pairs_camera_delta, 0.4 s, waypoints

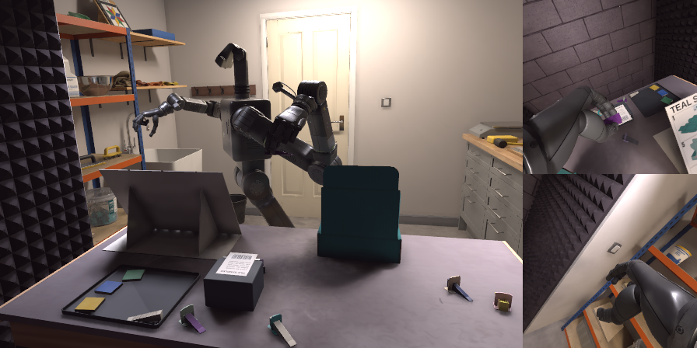R -574 -207 1773, -33 94 2, -80 -27 -54, 57, tips 15 10 124, 24 83 126, 7 83 125, -10 40 67, -21 39 59. L 30 -72 1020, -40 90 15, 30 -3 95, 11, tips 15 -34 124, 24 -59 125, 6 -60 125, -10 -43 56, -22 -41 51. Base. Camera 1414, -4 -97 -24

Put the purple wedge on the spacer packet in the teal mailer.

R: position x=+0 y=+0 z=+0 grip=+1 thumb thumb_x=+0 thumb_y=+0 thumb_z=+0 index index_x=+0 index_y=+0 index_z=+0 middle middle_x=+0 middle_y=+0 middle_z=+0 ring ring_x=+0 ring_y=+0 ring_z=+0 little little_x=+0 little_y=+0 little_z=-1 | L: position x=+102 y=-20 z=+32 rotation rx=+1.8 ry=-3.3 rz=-0.1 grip=-11 thumb thumb_x=+1 thumb_y=-12 thumb_z=-4 index index_x=-1 index_y=+6 index_z=-2 middle middle_x=+0 middle_y=+5 middle_z=-2 ring ring_x=+0 ring_y=+0 ring_z=+0 little little_x=+1 little_y=+1 little_z=+1 | base forward=+0 left=+0 turn_left=+0.0
